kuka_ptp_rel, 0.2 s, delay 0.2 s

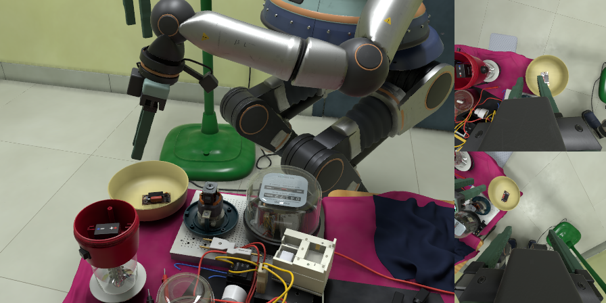R joints 94 18 -87 83 -87 95 -115, 474 -56 318, 0 0 -100, 0 -100 0, 80. L joints 48 21 -45 82 41 -87 15, 563 132 171, 31 -13 -94, -40 -92 0, 30. Torso joints 37. Camera 751 767 586, -42 -72 -55, -86 50 0

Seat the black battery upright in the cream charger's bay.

L: PTP_REL {A1 2.81, A2 1.20, A3 2.00, A4 -7.83, A5 2.66, A6 2.79, A7 -7.75}
